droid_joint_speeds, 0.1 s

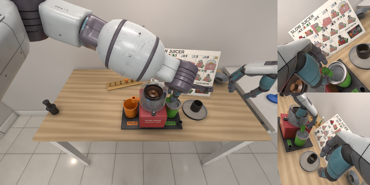R joints 65 97 -44 122 105 -49 -18, 544 -432 273, 0 1 -100, 76 64 0, 32, tips 21 31 153, 34 84 154, 9 84 154. L joints 126 12 -112 116 52 -73 106, 599 -173 183, 2 0 -100, -98 18 -2, 33, tips 22 -31 153, 34 -85 154, 9 -85 155. Torso joints 467. Base. Head 0 48. Camera 202 0 645, 67 0 -74, 0 -100 0

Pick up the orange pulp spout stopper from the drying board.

[0.00, 0.00, 0.00, 0.00, 0.00, 0.00, 0.00, 0.73, 0.000, 0.000, 0.000, 0.000, 0.000, 0.000, 0.000, 0.000, 0.000, 0.03, 0.01, 0.04, 0.01, 0.05, -0.02, -0.03, 0.72, 0.000, 0.000, 0.000, 0.000, 0.000, 0.000, 0.000, 0.000, 0.000, 0.000, 0.000, 0.000, 0.00, 0.00, 0.00]
